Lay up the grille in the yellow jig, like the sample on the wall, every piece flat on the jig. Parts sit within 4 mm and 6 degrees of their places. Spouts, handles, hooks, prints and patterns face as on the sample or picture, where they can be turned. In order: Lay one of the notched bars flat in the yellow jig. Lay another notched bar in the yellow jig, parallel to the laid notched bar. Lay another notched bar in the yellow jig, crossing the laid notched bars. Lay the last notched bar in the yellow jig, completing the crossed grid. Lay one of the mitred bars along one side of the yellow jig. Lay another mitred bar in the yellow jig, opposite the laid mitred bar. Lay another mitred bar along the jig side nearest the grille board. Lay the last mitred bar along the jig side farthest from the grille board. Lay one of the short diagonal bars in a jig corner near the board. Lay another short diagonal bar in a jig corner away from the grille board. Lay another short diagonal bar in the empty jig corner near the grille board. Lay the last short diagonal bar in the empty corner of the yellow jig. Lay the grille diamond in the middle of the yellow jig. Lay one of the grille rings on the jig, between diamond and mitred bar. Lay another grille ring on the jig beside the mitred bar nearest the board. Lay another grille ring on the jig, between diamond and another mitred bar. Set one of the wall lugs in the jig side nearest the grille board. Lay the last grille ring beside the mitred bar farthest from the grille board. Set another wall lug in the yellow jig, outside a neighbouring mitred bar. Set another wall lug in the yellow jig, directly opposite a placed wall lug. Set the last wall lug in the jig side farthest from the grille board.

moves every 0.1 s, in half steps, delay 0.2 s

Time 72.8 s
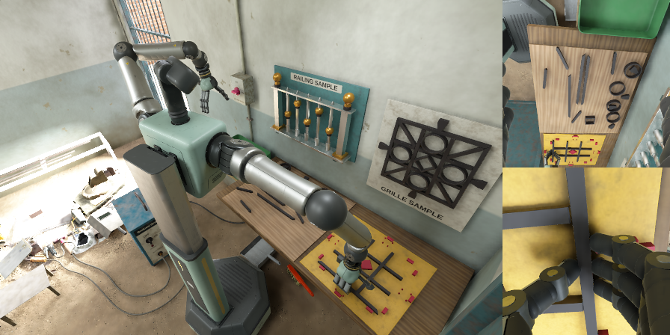C539 R568761372499600498421498439009t500485645i523512647m500512647r477512647e532625355 L438644569517598494574491567126t500576645i523426647m500426647r477426647e352567549

R493466503
R486462519t500497500i500504500m500504500r500504500
R474460542e479492485
R457466570500498500500i500503501e484496488
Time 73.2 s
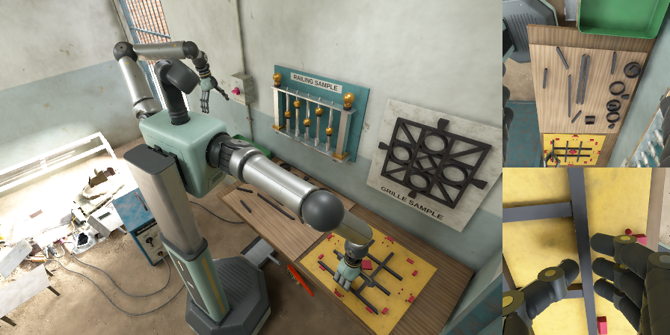C539 R568755373499600498420498439011t500485644i523513646m500513646r477513646e529622353 L438644569517598494574491567126t500576645i523426647m500426647r477426647e352567549

R446474591m500502500e500504500
R439482606500498500500r500501500e518508513
R437490609500498500500i500501500e532516525
R433496611502498501500t500499501e541524533
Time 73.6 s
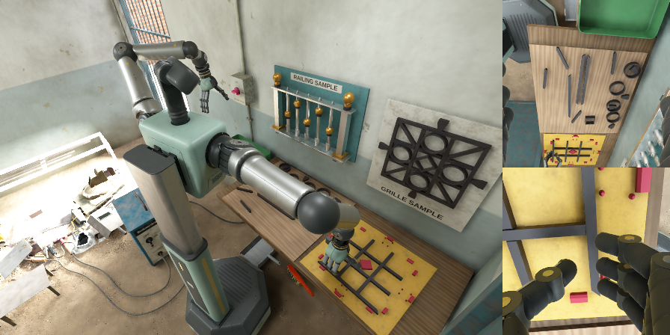C539 R559749389500600498421499439016t500483644i523516647m500516646r477516646e527621351 L438644569517598494574491567126t500576645i523426647m500426647r477426647e352567549

R436498611502498501500e550528545
R434498610e558532557
R435498608500498500500
R435498608500496500500
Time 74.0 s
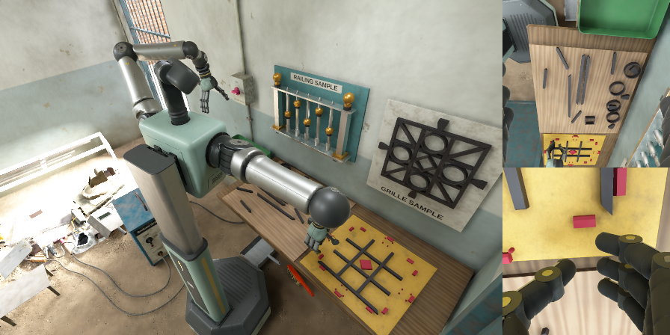C539 R545748413500600499422499437017t500482645i523517647m500517646r477517646e535626357 L438644569517598494574491567126t500576645i523426647m500426647r477426647e352567549

R435498608
R436498606
R434498610500498500500e558544635
R434498610
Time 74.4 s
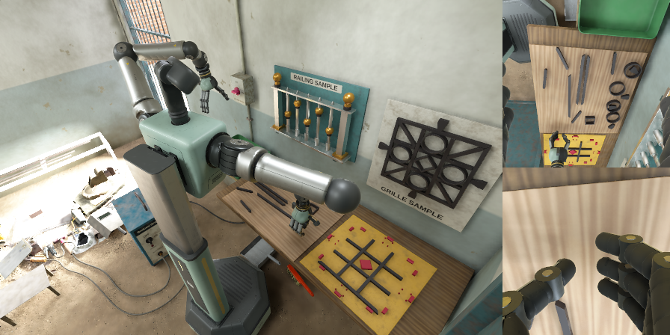C539 R532748437500600499423499436018t500481645i523517647m500517646r477517646e549634375 L438644569517598494574491567126t500576645i523426647m500426647r477426647e352567549

R438498607500498500500
R436500606
R436502606500498500500
R444504595500498500500e490526633
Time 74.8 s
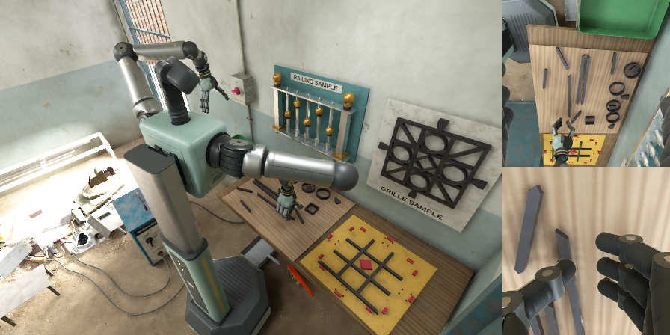C539 R519748461500600499424500435018t500481645i523517647m500517646r477517646e558643405 L438644569517598494574491567126t500576645i523426647m500426647r477426647e352567549

R451508583e485518611
R462512561502498501500
R475516541
R487518520
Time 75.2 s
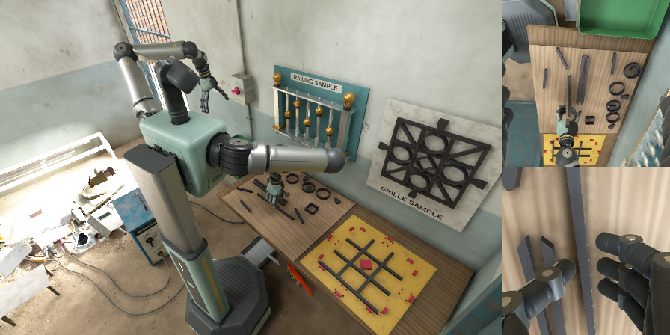C539 R507750481501600499425500434018t500481645i523517647m500517646r477517646e557650434 L438645569518598494574491567126t500576645i523426647m500426647r477426647e352567549

R497516505
R499510497500500500500
hold
hold
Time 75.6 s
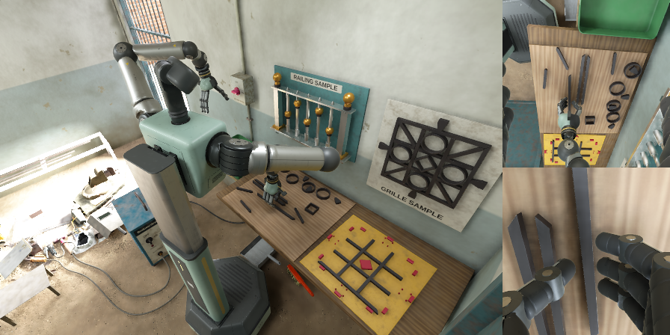C539 R505754485500600499426500433018t500481645i523517647m500517646r477517646e555653441 L438644569518598494574491567126t500576645i523426647m500426647r477426647e352567549

hold
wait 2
R502498497
hold
hold
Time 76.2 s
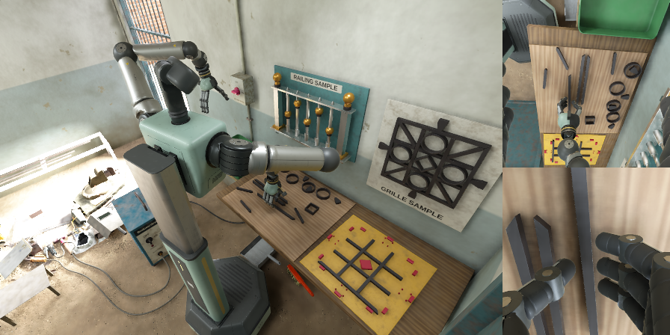C539 R505754485500600499426500433018t500481645i523517647m500517646r477517646e555653441 L438644569518598494574491567126t500576645i523426647m500426647r477426647e352567549

R499500497
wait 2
R499508497
R498518496
R497522498
